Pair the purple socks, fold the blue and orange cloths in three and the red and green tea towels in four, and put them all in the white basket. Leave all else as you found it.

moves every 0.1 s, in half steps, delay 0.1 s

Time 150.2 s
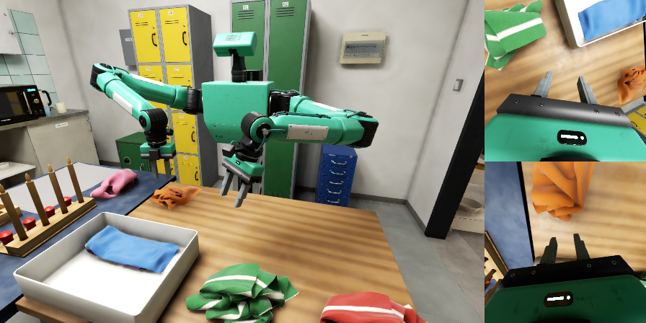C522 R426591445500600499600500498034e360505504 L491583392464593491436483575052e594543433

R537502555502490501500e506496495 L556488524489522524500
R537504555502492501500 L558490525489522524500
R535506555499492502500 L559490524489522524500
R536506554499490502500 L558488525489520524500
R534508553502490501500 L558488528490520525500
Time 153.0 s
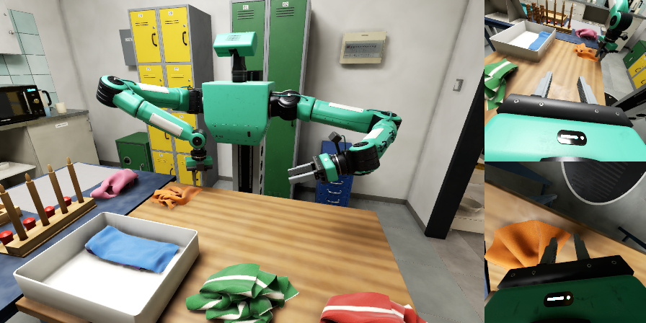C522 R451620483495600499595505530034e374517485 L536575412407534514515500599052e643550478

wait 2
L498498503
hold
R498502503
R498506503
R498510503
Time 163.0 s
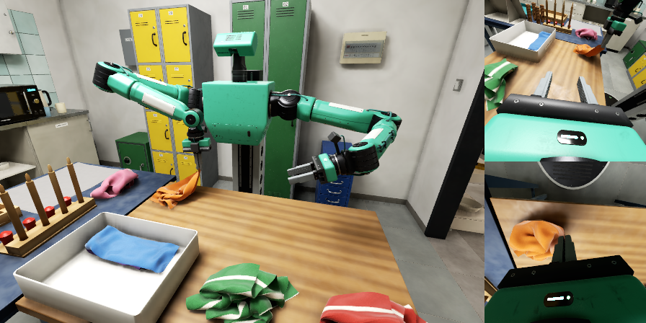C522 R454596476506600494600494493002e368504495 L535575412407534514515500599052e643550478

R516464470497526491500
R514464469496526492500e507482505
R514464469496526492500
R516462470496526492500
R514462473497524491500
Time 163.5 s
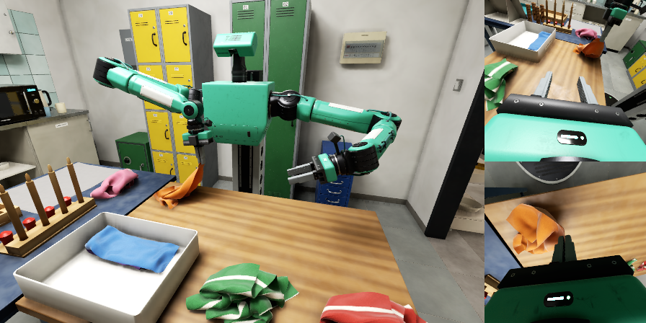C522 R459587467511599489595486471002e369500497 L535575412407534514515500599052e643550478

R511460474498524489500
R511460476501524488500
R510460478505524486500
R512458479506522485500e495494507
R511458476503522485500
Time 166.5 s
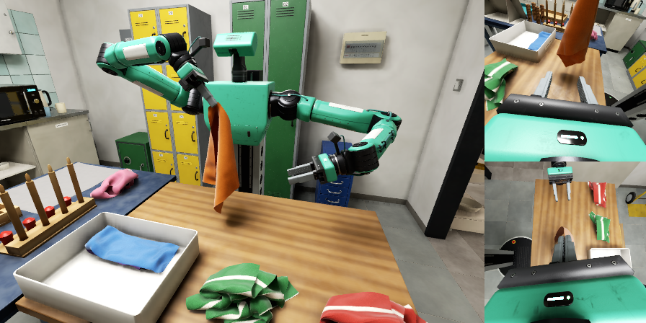C522 R479522429560576475482482403002e373488500 L535575412407534514515500599052e643550478

R508462491510514485500
R506468495509512487500
R505476496507510490500
R502484497505508493500
R500490500
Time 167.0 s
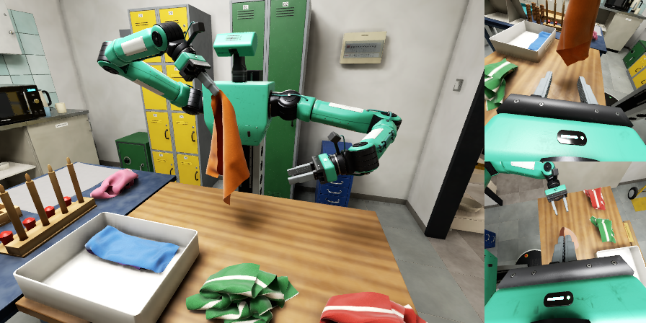C522 R482514426565571475469495405002e375486500 L535575412407534514515500599052e643550478

hold
hold
hold
hold
hold
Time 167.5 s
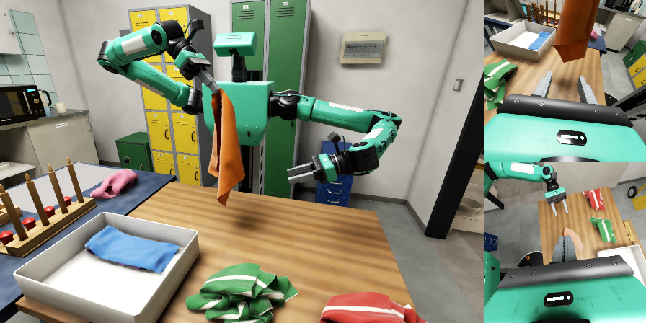C522 R482513426566571474467496406002e375486500 L535575412407534514515500599052e643550478

hold
hold
hold
hold
hold
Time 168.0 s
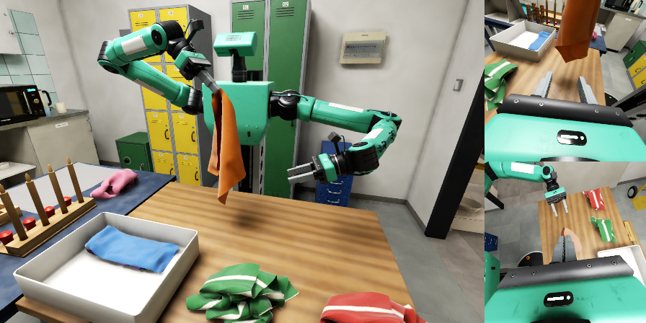C522 R482513426566571474467496406002e375486500 L535575412407534514515500599052e643550478

hold
hold
hold
hold
hold
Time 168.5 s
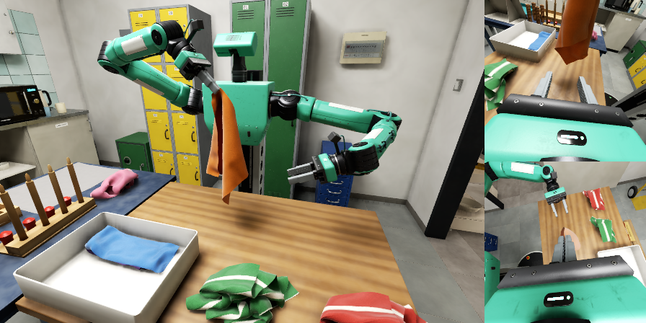C522 R482513426566571474467496406002e375486500 L535575412407534514515500599052e643550478

hold
hold
hold
hold
hold
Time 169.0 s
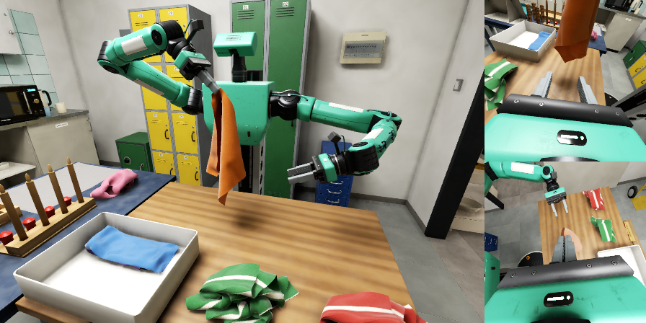C522 R482513426566571474467496406002e375486500 L535575412407534514515500599052e643550478

hold
hold
hold
hold
hold
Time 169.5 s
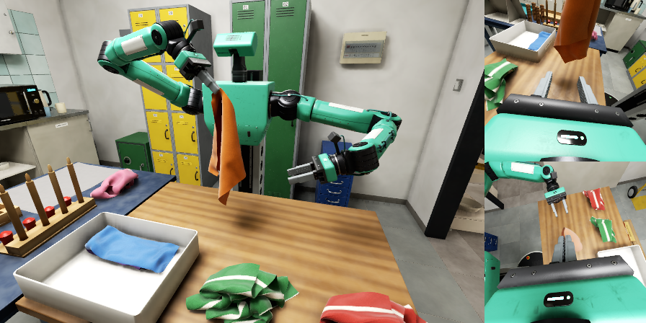C522 R482513426566571474467496406002e375486500 L535575412407534514515500599052e643550478

hold
hold
hold
hold
hold
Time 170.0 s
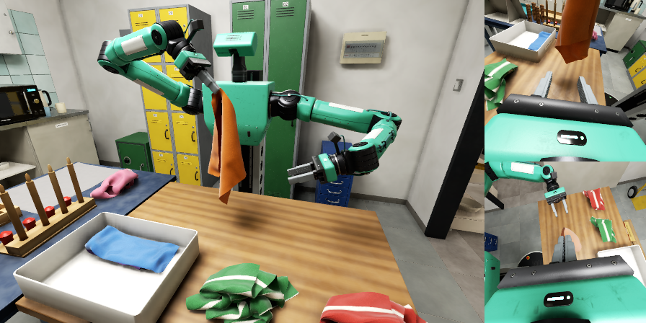C522 R482513426566571474467496406002e375486500 L535575412407534514515500599052e643550478

hold
hold
hold
hold
hold
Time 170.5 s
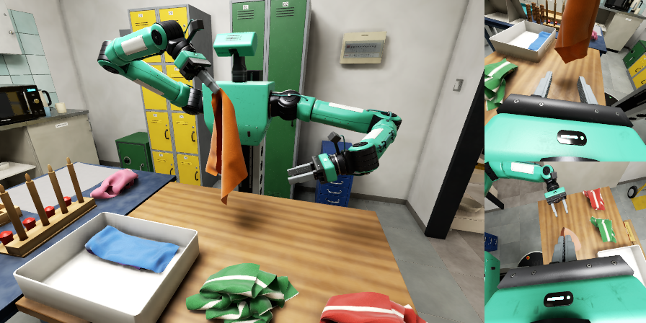C522 R482513426566571474467496406002e375486500 L535575412407534514515500599052e643550478

hold
hold
hold
hold
hold
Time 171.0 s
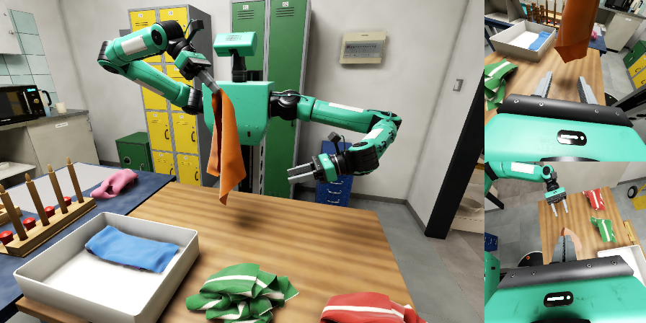C522 R482513426566571474467496406002e375486500 L535575412407534514515500599052e643550478

hold
hold
hold
hold
hold
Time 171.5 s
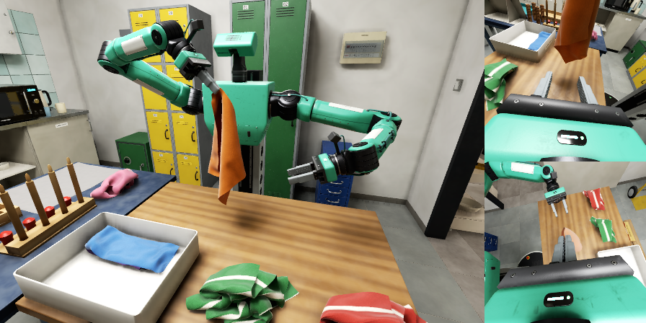C522 R482513426566571474467496406002e375486500 L535575412407534514515500599052e643550478

hold
hold
hold
hold
hold
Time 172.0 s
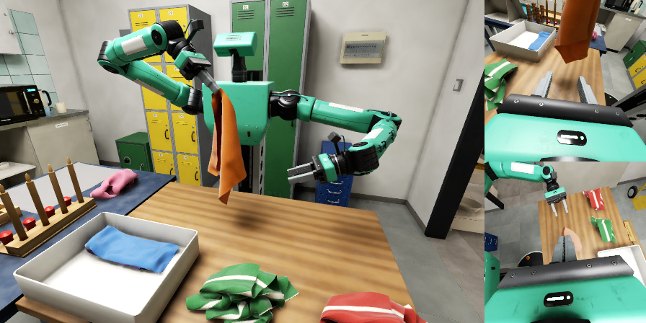C522 R482513426566571474467496406002e375486500 L535575412407534514515500599052e643550478

hold
hold
hold
hold
hold
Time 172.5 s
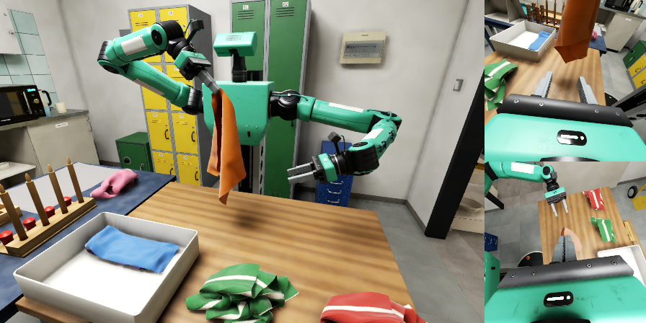C522 R482513426566571474467496406002e375486500 L535575412407534514515500599052e643550478

hold
hold
hold
hold
R499498504500498500500 L496498502500502500494
R499500504500494500500 L492498502500504500500
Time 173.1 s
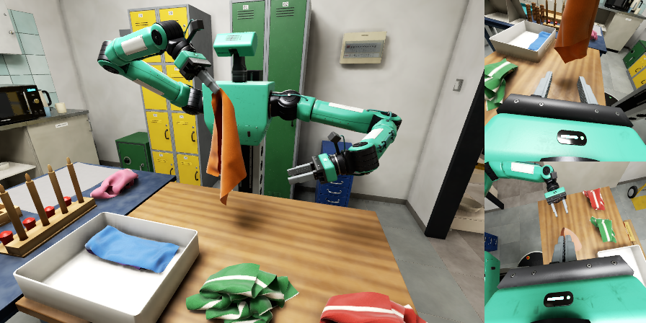C522 R482513426566571474467496406002e375486500 L535575412407534514515500599052e643550478

R502500504500492500500 L487498501500504500500
R502502504500488500500 L484498501501506503500
R503502507500486500500 L484496501501508503500
R503502507500486500500e505514486 L482498502501508503500e483510476
R503500507500484500500 L479498502501508503500
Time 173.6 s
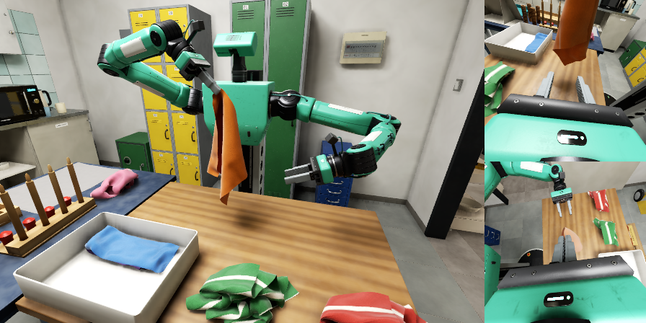C522 R483514427568571481477496403002e375489497 L532575411407532520520500598046e640553474

R503502507500484500500 L480498501501508503500
R503502507501484498500 L480498501501510503500
R501502506500484500500 L480498501501510503500
R501502506500484500500 L482496502501508503500
R503502507498486499500 L482496502501508503500
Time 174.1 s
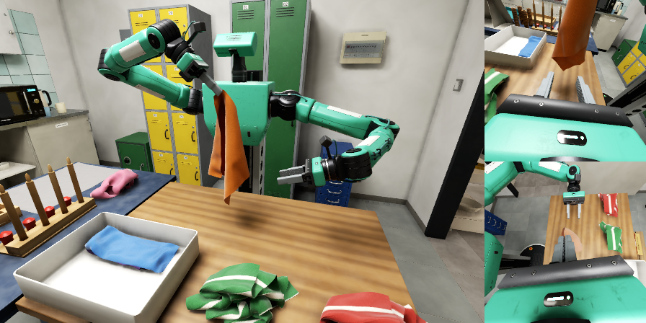C522 R484514427570571490490496401002e377493493 L527575411408530527528499596046e636556469

R503502507498486499500 L481498504501508503500
R503502507500484500500 L480498501502508501500
R503502507500484500500 L480498501502508501500
R501502506500484500500 L480498501501508503500
R502502508500484500500 L480498501501508503500
